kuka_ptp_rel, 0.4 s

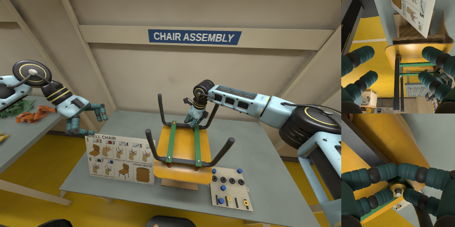R joints 91 23 -97 75 -88 80 -85, 553 -82 1033, 5 5 -100, 74 -67 0, 0, tips 19 -6 108, 19 7 109, -19 14 109, -19 -14 109. L joints 82 85 -68 111 -60 94 21, 386 307 1167, -7 -45 -89, 99 -16 0, 54, tips 19 35 117, 19 -35 118, -19 -35 118, -19 35 118. Torso joints 801. Base. Camera 136 9 1505, 72 6 -70, 8 -100 0

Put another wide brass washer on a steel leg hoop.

R: GRIP(22.4)
R: SET_thumb({thumb_x 0.0, thumb_y -12.2, thumb_z 1.5})
R: SET_index({index_x 0.0, index_y 13.1, index_z 2.0})
R: SET_middle({middle_x 0.0, middle_y 8.5, middle_z 1.3})
R: SET_ring({ring_x 0.0, ring_y -7.1, ring_z 1.5})
